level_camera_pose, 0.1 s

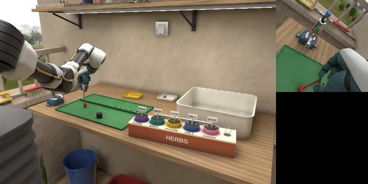R -305 363 1162, -6 100 5, -77 -8 64, 6, tips 15 31 125, 16 62 125, 7 43 75, -10 40 66, -21 39 60. Base. Camera 479, 0 31 95, 100 1 0
R424591540494600505423492564006t500500500i500500500m500500500r500500500l500500500 B500500500

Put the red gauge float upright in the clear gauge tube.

R424592541494600505423492564000t500506500i500497501
